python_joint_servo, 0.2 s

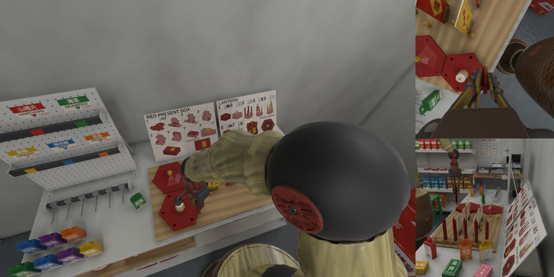R joints -31 -7 34 120 -2 34 83, 354 190 190, 1 -2 -100, -77 -64 1, 15. Torso joints 256. Camera 52 185 945, 66 -7 -75, -11 -99 0
arm.servo_j([-0.543, -0.123, 0.589, 2.090, -0.030, 0.588, 1.451])
arm.gripper.move(0.015)
torso.move(0.256)

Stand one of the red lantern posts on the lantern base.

arm.servo_j([-0.611, -0.082, 0.608, 2.062, 0.002, 0.551, 1.466])
arm.gripper.move(0.008)
